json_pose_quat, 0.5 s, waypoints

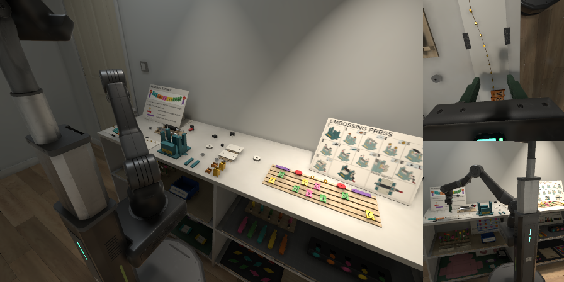R 423 554 85, 0 0 -100, -100 2 0, 57. Base. Camera -312 -536 654, 75 45 -49, 52 -85 1
{"arm": {"position": [0.423, 0.554, 0.085], "rotation": [0.002, -0.699, 0.715, 0.001], "gripper": 0.057}, "base": [0.000, 0.000, 0.000]}

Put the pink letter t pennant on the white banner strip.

{"arm": {"position": [0.433, 0.371, 0.164], "rotation": [0.000, -0.699, 0.715, 0.000]}}
